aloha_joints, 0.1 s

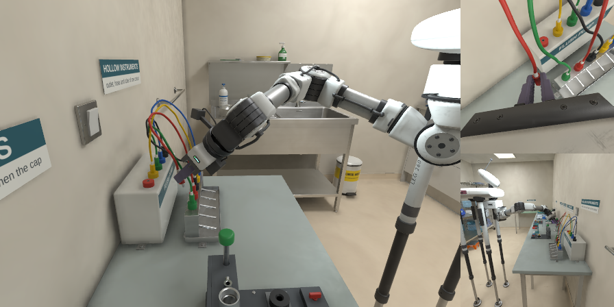R joints 44 109 -95 102 -118 79 92, 879 -10 1062, 63 -33 -70, -46 -89 0, 14. Torso joints 668. Base. Camera 805 550 1325, -7 -94 -35, -100 7 1
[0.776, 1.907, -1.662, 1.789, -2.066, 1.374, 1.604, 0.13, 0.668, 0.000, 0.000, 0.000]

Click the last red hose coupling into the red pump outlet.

[0.671, 1.888, -1.757, 1.659, -2.241, 1.372, 1.677, 0.00, 0.668, 0.000, 0.000, 0.000]
